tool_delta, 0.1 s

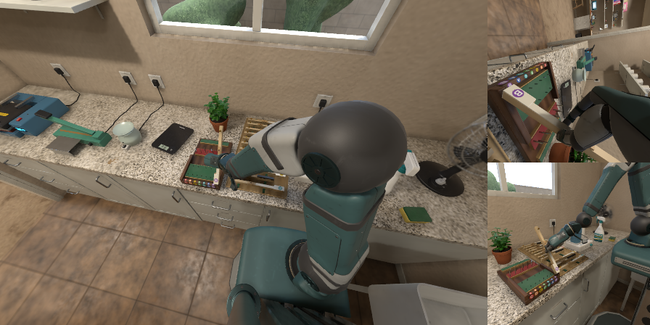R -113 594 416, 10 76 64, -98 -4 19, 1, tips 15 35 124, 16 58 125, 6 45 63. Base. Head 10 56. Camera 757, 0 83 56, 100 0 0

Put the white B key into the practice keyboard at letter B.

R495499531500493500499t501510497i502490496m500500500
